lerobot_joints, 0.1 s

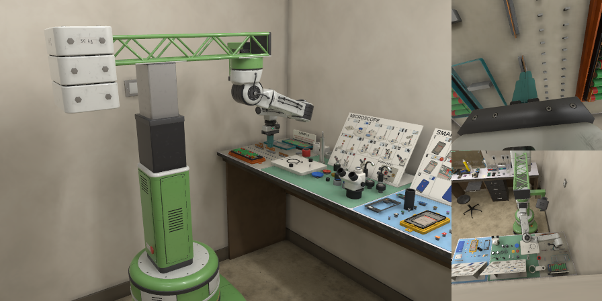R joints 3 70 -97 98 69 -86 6, 733 360 45, 0 0 -100, -100 -2 0, 0. Torso joints 399. Base. Camera -643 -1448 671, 49 83 -28, 86 -51 -3
{"j1.pos": 2.6, "j2.pos": 69.7, "j3.pos": -97.1, "j4.pos": 98.1, "j5.pos": 69.0, "j6.pos": -86.1, "j7.pos": 6.4, "grip.pos": 0, "t1.pos": 399.0, "forward.pos": 0.0, "left.pos": 0.0, "turn_left.pos": 0.0}

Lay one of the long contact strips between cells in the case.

{"j1.pos": 2.9, "j2.pos": 70.3, "j3.pos": -97.5, "j4.pos": 104.3, "j5.pos": 69.2, "j6.pos": -87.9, "j7.pos": 12.0, "grip.pos": 0, "t1.pos": 399.0, "forward.pos": 0.0, "left.pos": 0.0, "turn_left.pos": 0.0}
